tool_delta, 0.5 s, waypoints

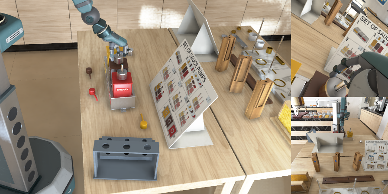R -74 748 1180, 1 100 8, 100 0 -7, 22, tips -6 21 124, 35 71 125, 6 45 70. Base. Camera 1723, 4 64 77, 100 -7 0

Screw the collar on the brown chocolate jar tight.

R500500500500500500478t510511501i494489499m500500500 B500500500
